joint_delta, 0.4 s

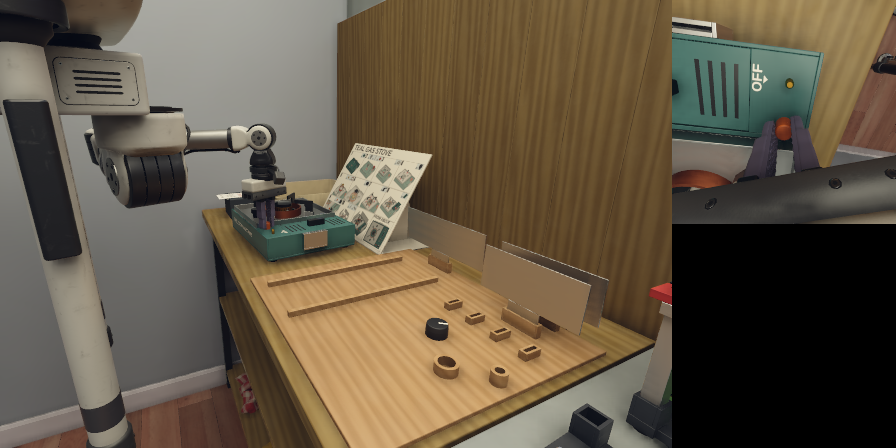R joints -99 93 84 134 84 92 40, 532 178 937, 0 -1 -100, -97 -24 0, 16. Torso joints 639. Base. Camera 139 -685 1217, 56 78 -29, 81 -58 1

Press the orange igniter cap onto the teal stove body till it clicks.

R502491525499521490500484 T499 B500500500
